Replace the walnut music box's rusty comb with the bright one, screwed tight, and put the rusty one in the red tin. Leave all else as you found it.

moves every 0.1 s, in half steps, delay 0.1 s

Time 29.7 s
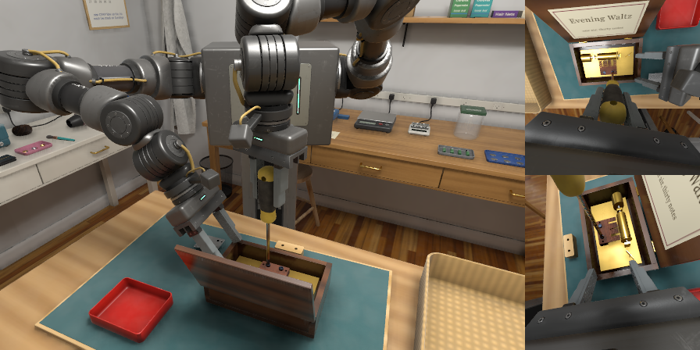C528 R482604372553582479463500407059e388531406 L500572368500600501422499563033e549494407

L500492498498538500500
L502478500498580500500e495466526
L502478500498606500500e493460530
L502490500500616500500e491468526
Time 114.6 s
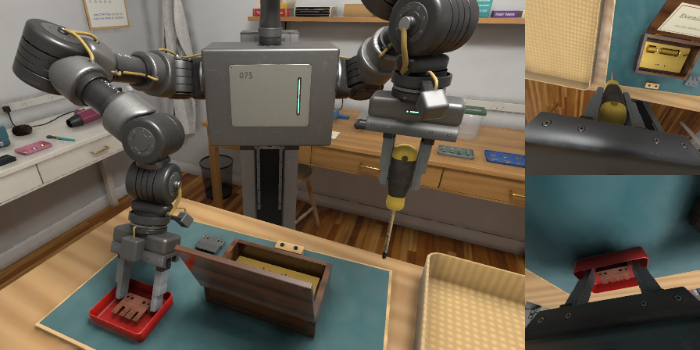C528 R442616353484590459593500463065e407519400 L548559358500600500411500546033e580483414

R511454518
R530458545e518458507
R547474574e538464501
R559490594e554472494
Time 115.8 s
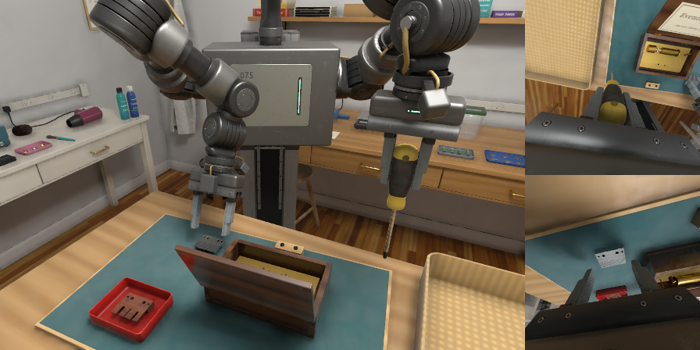C528 R468609394484590459593500463065e443503401 L549559358500600500411500545033e580483414

R500502504
hold
hold
hold
R500516500
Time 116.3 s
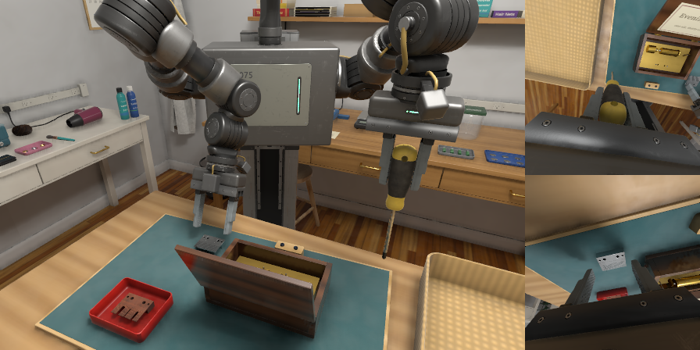C528 R469609396484590459593500463065e446503402 L548559358500600500411500546033e580483414

R500532500
R500538500
R500534500
R500520500500502500500
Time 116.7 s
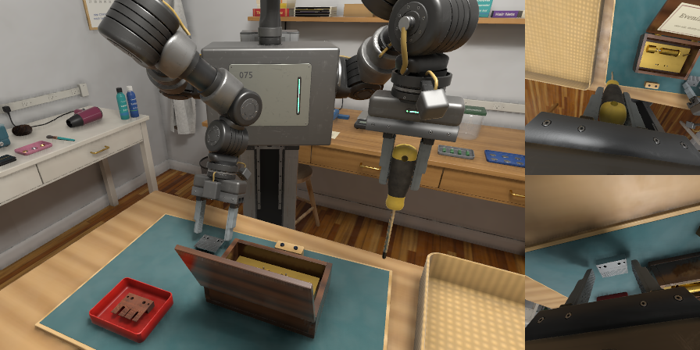C528 R469614396484590459593500463065e447508399 L548559358500600500411500546033e580483414

R500508502
R500500502
hold
hold
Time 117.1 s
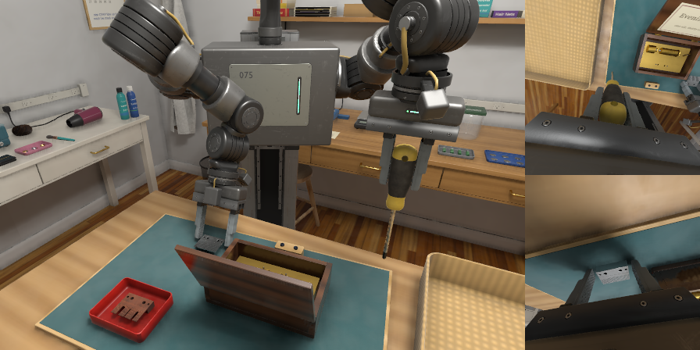C528 R469617396484590459593500462065e448511398 L548559358500600500411500546033e580483414

R500500500500500500480
hold
hold
hold
hold
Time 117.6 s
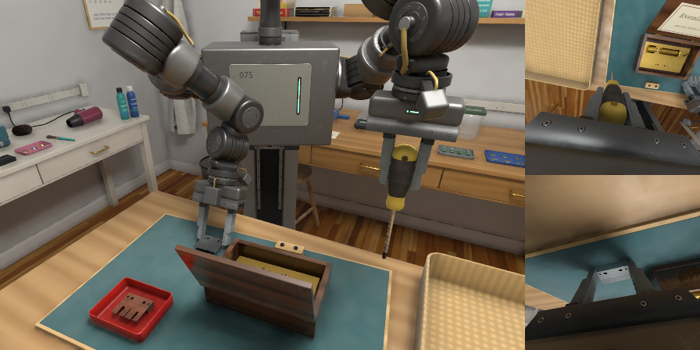C528 R469617396484590459593500462053e448511398 L548559358500600500411500546033e580483414

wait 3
R500478500
R500454500
R504424498
R512410490e473418541
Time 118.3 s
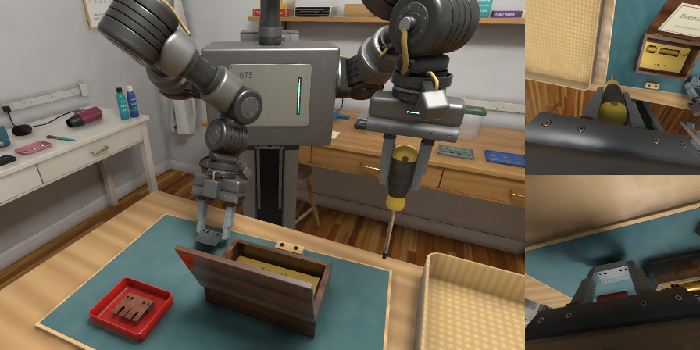C528 R469611396484590460593500462053e447507400 L548559358500600500411500546033e580483414

R541430465e493444530
R570464440e522486511
R589488423e546512498
R591498419500500500500e558522496
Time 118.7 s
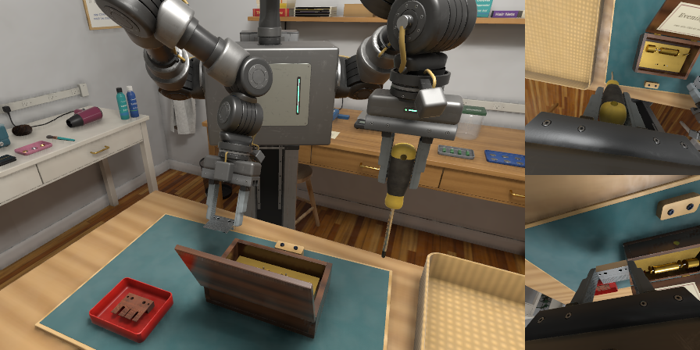C528 R480599387483590460593500462053e446496405 L548559359501600500411501546033e580483414

R589500421
R584500427498502500500
R568500442
R553506456
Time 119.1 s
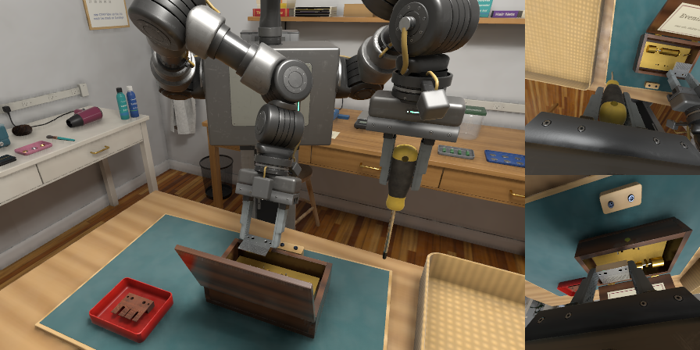C528 R496599372483590461592501461053e458501405 L548559358500600500411500546033e580483414

R529514473
R512520488
hold
hold
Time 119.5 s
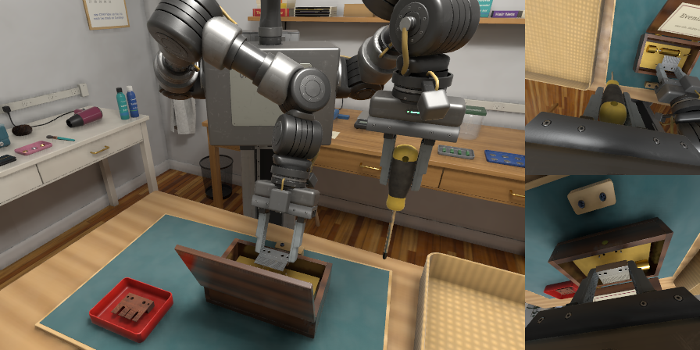C528 R503601366483590460592501461053e465506404 L548559358500600500411500546033e580483414

R498500502
R500500502
hold
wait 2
R498510500
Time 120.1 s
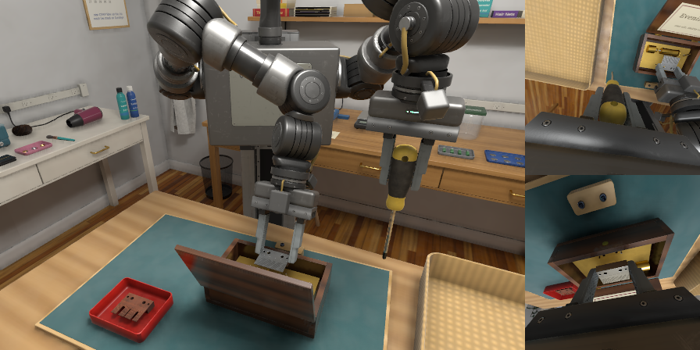C528 R503602366483590460592500461053e465506404 L548559358500600500411500546033e580483414

R498522500
R498526500
R500522500
R500512500
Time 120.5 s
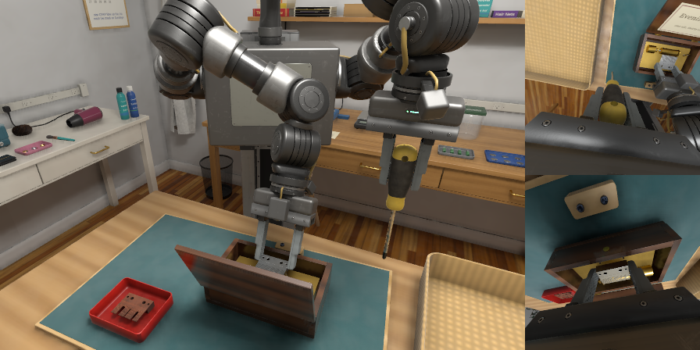C528 R503606366483590460592500461053e466509403 L548559358500600500411500546033e580483414

hold
hold
hold
R500502502
R500504502
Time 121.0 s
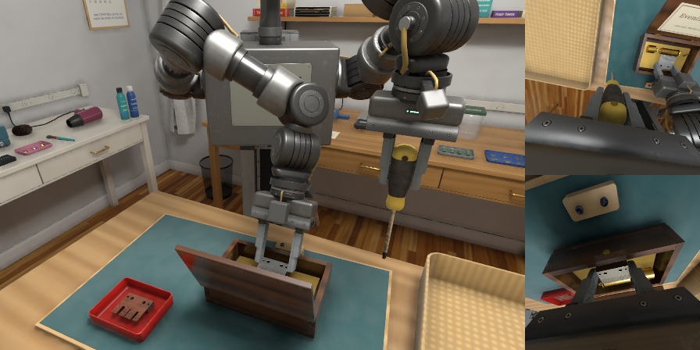C528 R503607366483590460592500461053e466510403 L548559358500600500411500546033e580483414

R500506502
R500506502
R500506500
R500504500
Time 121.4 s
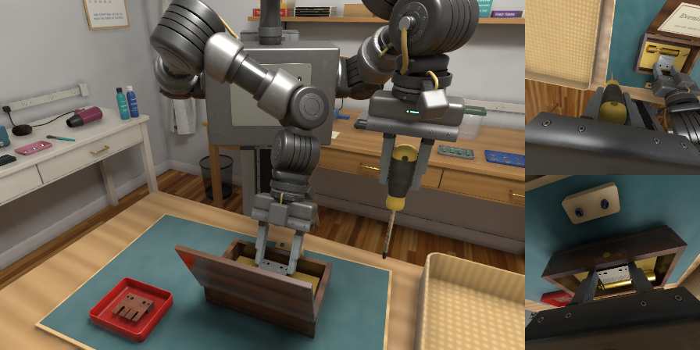C528 R503609366483590460592500461053e466511402 L548559358500600500411500546033e580483414

R500504500
R500504502
hold
hold
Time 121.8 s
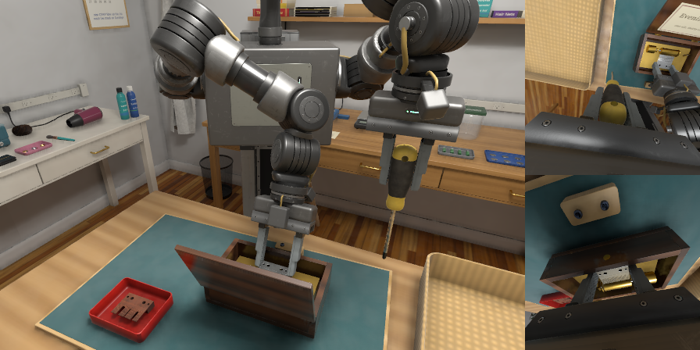C528 R503610366483590460592500461053e466512402 L548559358500600500411500546033e580483414

R500500500500500498510
R500500500500500498508
hold
hold
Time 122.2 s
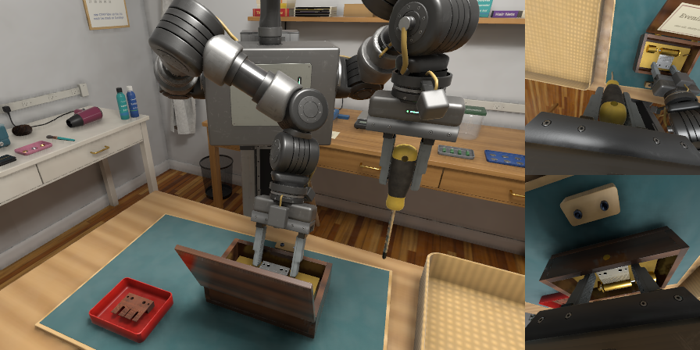C528 R503610366484590460592499461063e466512402 L548559358500600500411500546033e580483414

R498498500
R498482502
R500462502500504500500
R504454510504522494500e502470514
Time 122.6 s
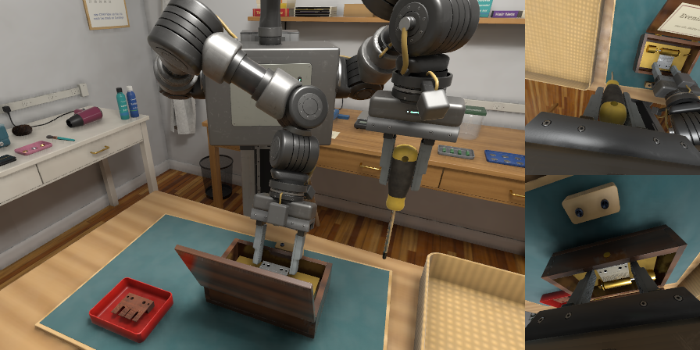C528 R503607366483590460592499461061e465511402 L548559358500600500411500546033e580483414

R509458522506544486500
R515474531509566480500
R519492537511580476500e512502504
R521502539511586476500e510504502
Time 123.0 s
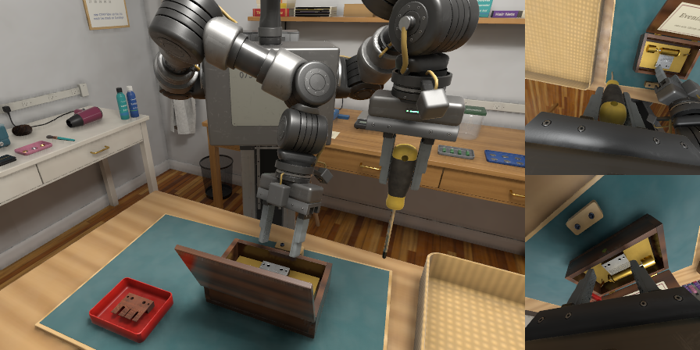C528 R505600371481594471571493430061e465507404 L548559358500600500411500546033e580483414

R521502541511586476500e500500500
R524502543513588474500e486510490
R523500539511586474500e469518483
R523502535511584474500e463512483
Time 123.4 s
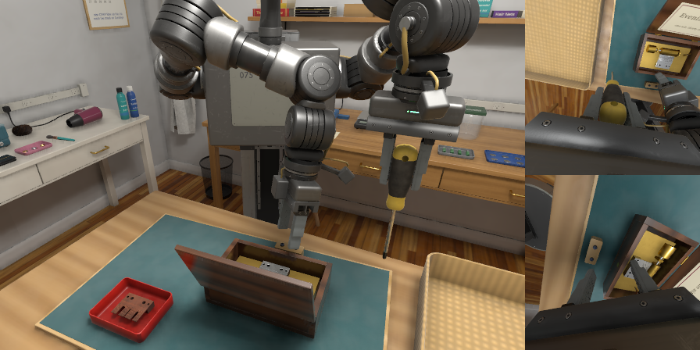C528 R510601380487599490514491401061e466508404 L548559358500600500411500546033e580483414

R523504533511578476500e463512485
R517516525507556482500e471522483
R511530516506534490500
R504530506502514496500
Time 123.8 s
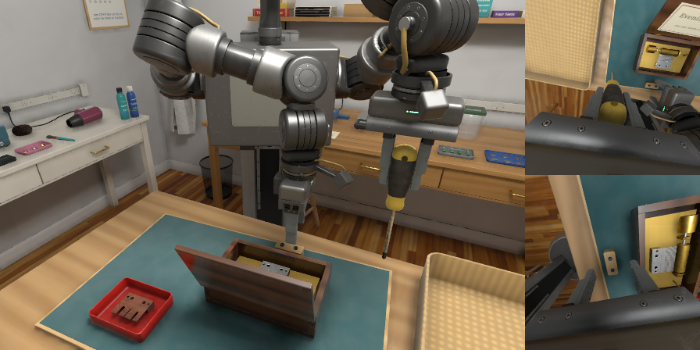C528 R514602385498600499469498405061e459511400 L548559358500600500411500546033e580483414

R500524502
R500512500
R500504502
hold
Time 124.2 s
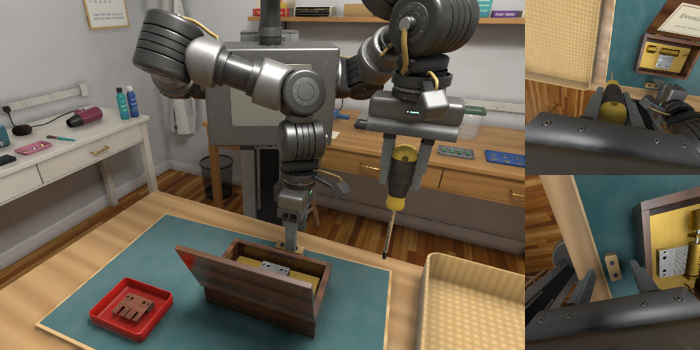C528 R515607386500600500463500407061e458516398 L548559358500600500411500546033e580483414

hold
hold
R500514500500500500460
R500526500500500500460
R500532500500498500460
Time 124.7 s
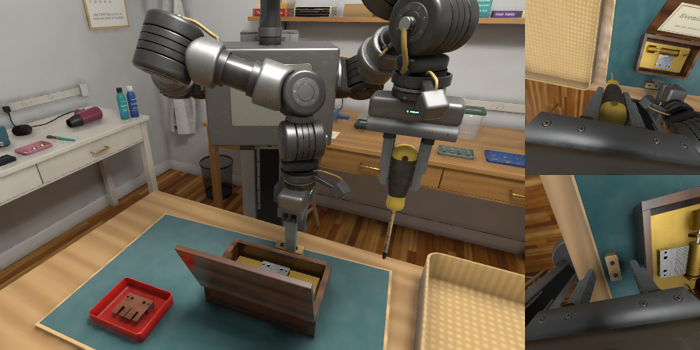C528 R515608386500600500463500407061e458516398 L548559358500600500411500546033e580483414

R500528500500498500466
R498518502
hold
hold
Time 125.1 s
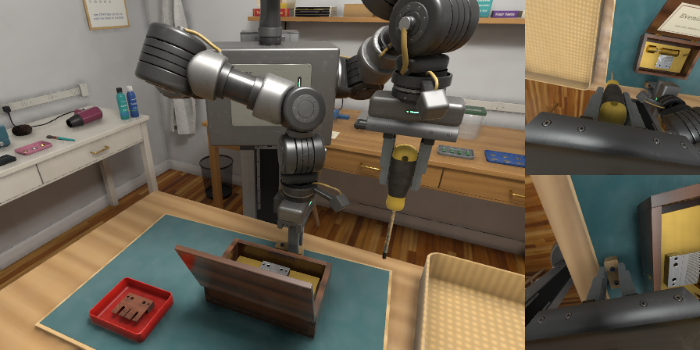C528 R515614386500600500464500407020e459520397 L548559358500600500411500546033e580483414

hold
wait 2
R500500500500500500480
hold
hold
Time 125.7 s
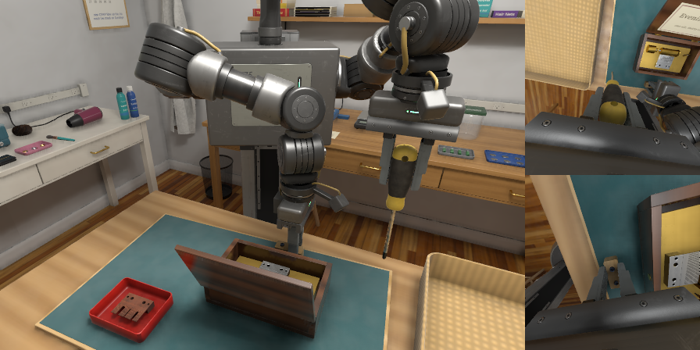C528 R515614386500600500463500407013e459520397 L548559358500600500411500546033e580483414

hold
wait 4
R500496500
R500490500
R500490500
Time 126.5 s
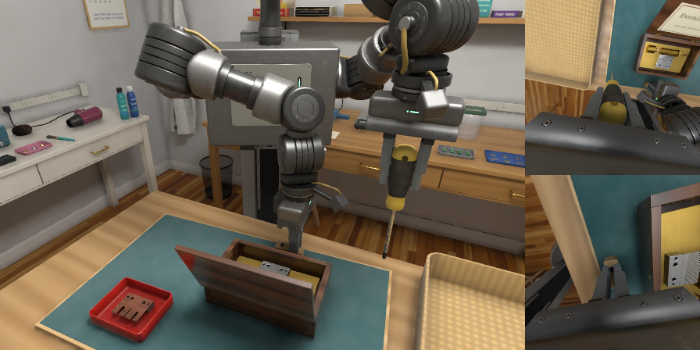C528 R515614386500600500464500407008e459520397 L548559358500600500411500546033e580483414

R500494500
hold
hold
hold
R500476502
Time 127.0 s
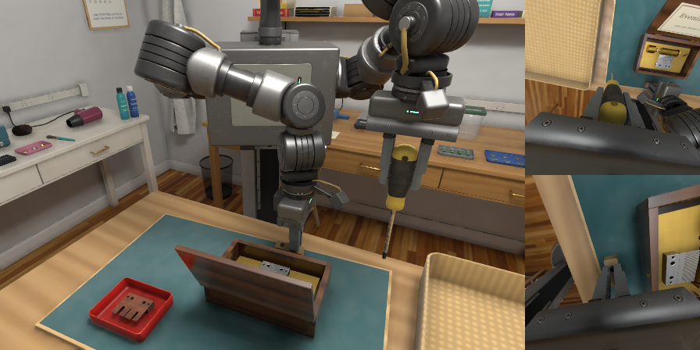C528 R515612386500600500464500407008e459519397 L548559358500600500411500546033e580483414

R498452498
R494428486e489446516
R487420466
R472444433500502500500
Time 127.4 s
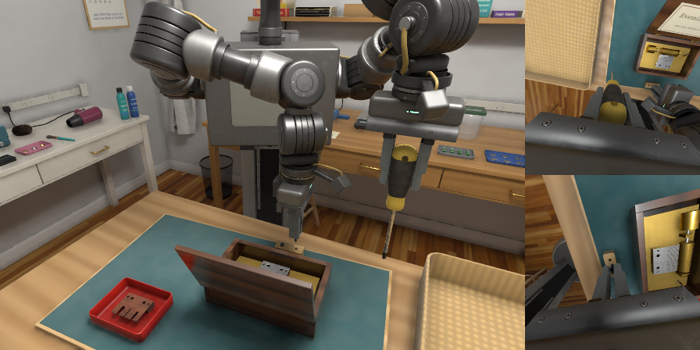C528 R514604385500600500464500407008e457513399 L548559358500600500411500546033e580483414

R461478407
R463506413
R474516435500502500500
R489518468
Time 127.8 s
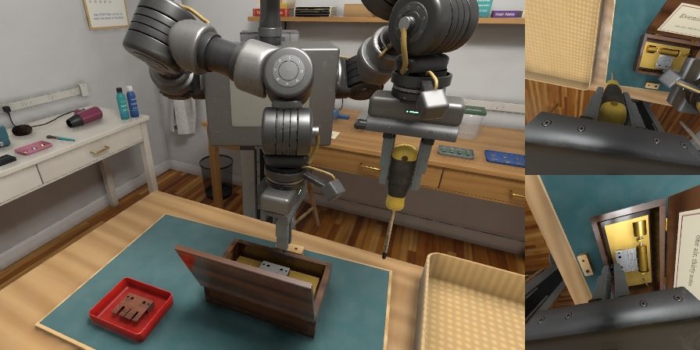C528 R507598367500600501463501407008e456510400 L548559358501600500411500546033e580483414

R498516490
R500510500
hold
hold
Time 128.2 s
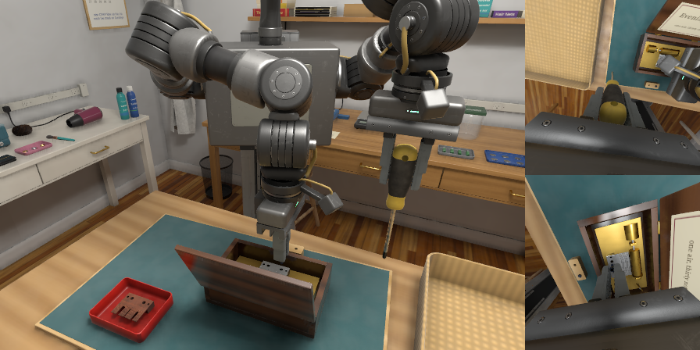C528 R506600365500600500462500407008e456513399 L548559358500600500411500546033e580483414

hold
hold
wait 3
R500502502
R500506502
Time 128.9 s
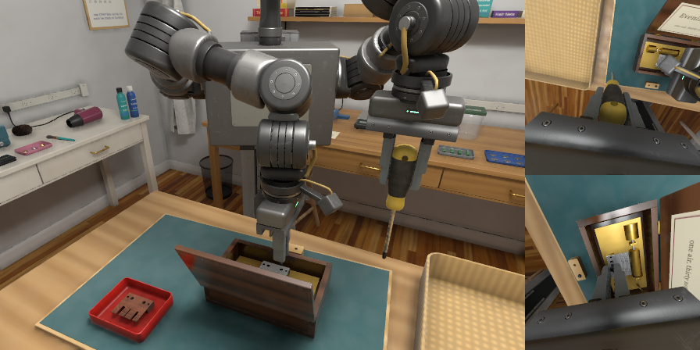C528 R506600365500600500462500408008e456513399 L548559358500600500411500546033e580483414

R500510504500498500500
R498512504
R498512502
R500510500
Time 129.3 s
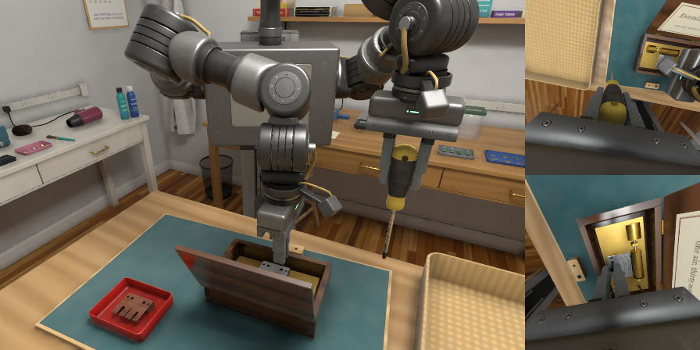C528 R506602365500600500463500407008e456514398 L548559358500600500411500546033e580483414

R500510500
R500512502
R500512502
R500512500
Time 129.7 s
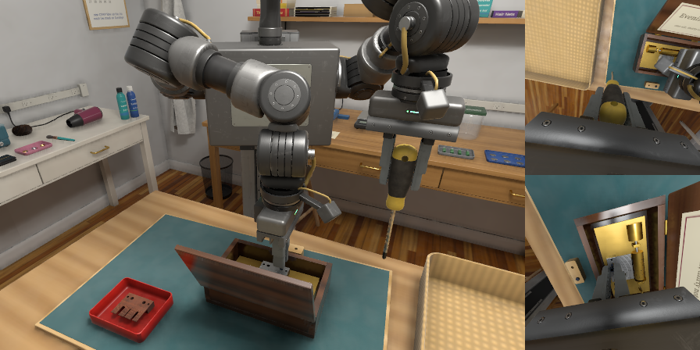C528 R506605365500600500463500407008e456516398 L548559358500600500411500546033e580483414

R500510500
R500508500
hold
hold
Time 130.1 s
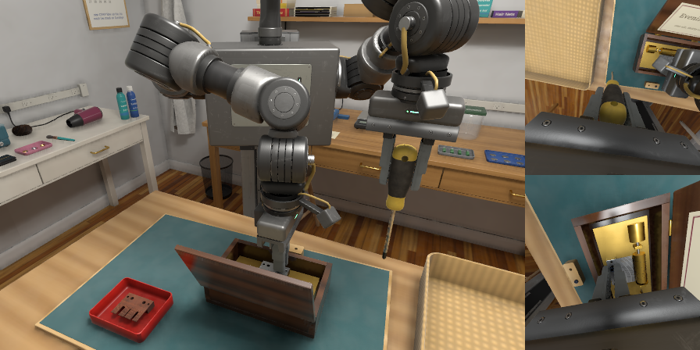C528 R506607365500600500463500407008e456518397 L548559358500600500411500546033e580483414

hold
hold
R500498500500500500512
hold
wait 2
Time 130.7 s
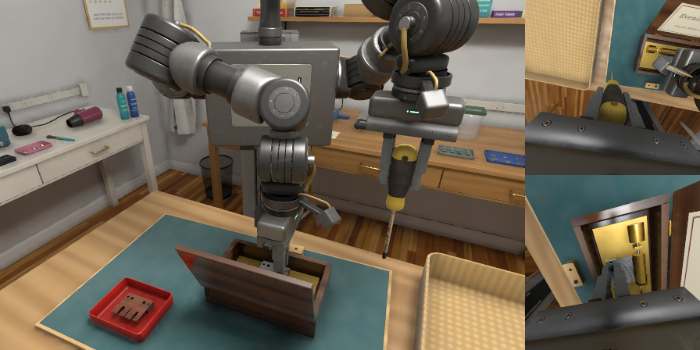C528 R506607365500600500463500407008e456518397 L548559358500600500411500546033e580483414

hold
R500484502
R500466504e498470510
R501466532
